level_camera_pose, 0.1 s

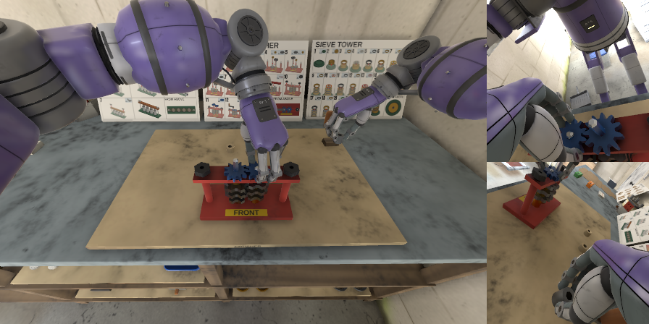R 283 306 413, 0 100 2, -100 0 -1, 15, tips 16 31 124, 25 61 125, 5 62 126, -10 42 56. L 28 260 244, 0 100 0, -42 -1 91, 37, tips 14 -21 124, 23 -73 125, 6 -74 125, -10 -43 56. Base. Head 0 45. Camera 407, 0 71 71, 100 0 0
R571576353500600502400500499015t500500500i500500500m500500500r500500500 L507565311500600500458499591037t500500500i500500500m500500500r500500500 B500500500 E500500

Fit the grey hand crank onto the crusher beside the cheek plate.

R560572347499600504402499480000t502526489i497486495m500486494 L507565311500600501458499591039t501501500i500498500m500498500
